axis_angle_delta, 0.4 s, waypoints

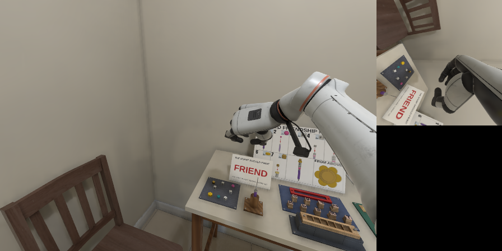R 603 -10 309, 66 -22 -72, 31 95 0, 9, tips 24 45 155, 25 89 157, 9 61 106, -14 57 94, -30 55 85. Base. Camera 34 164 562, 94 8 -32, 8 -100 0

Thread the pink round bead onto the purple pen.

position: 5.7 -0.4 -13.8; rotation: 0.01 0.01 -1.00 22.3; gripper: 0.9; thumb: 0.0 0.0 0.0; index: 0.0 0.0 0.0; middle: 0.0 0.0 0.0; ring: 0.0 0.0 0.0; little: 0.0 0.0 0.0
base: 0.0 0.0 0.0
